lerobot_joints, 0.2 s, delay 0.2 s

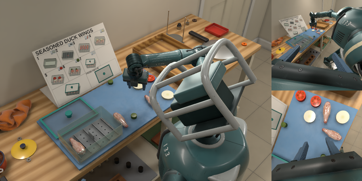R joints 81 72 -80 112 -110 101 115, 422 -414 985, 8 -33 -94, -98 -20 -1, 59. L joints -12 59 59 137 -38 85 -42, 236 238 1191, 19 -90 -39, -97 -10 -24, 110. Torso joints 404. Base. Camera -9 576 1921, 30 -68 -66, -91 -41 0
{"right_j1.pos": 81.2, "right_j2.pos": 72.4, "right_j3.pos": -79.6, "right_j4.pos": 112.0, "right_j5.pos": -110.0, "right_j6.pos": 101.4, "right_j7.pos": 115.3, "right_grip.pos": 53, "left_j1.pos": -12.4, "left_j2.pos": 58.9, "left_j3.pos": 58.9, "left_j4.pos": 136.6, "left_j5.pos": -38.3, "left_j6.pos": 85.1, "left_j7.pos": -42.5, "left_grip.pos": 100, "t1.pos": 404.1, "forward.pos": 0.0, "left.pos": 0.0, "turn_left.pos": 0.0}

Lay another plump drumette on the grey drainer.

{"right_j1.pos": 77.2, "right_j2.pos": 81.7, "right_j3.pos": -79.4, "right_j4.pos": 104.3, "right_j5.pos": -110.6, "right_j6.pos": 96.9, "right_j7.pos": 114.2, "right_grip.pos": 53, "left_j1.pos": -12.4, "left_j2.pos": 58.9, "left_j3.pos": 58.9, "left_j4.pos": 136.6, "left_j5.pos": -38.3, "left_j6.pos": 85.1, "left_j7.pos": -42.5, "left_grip.pos": 100, "t1.pos": 404.1, "forward.pos": 0.0, "left.pos": -0.1, "turn_left.pos": 0.0}
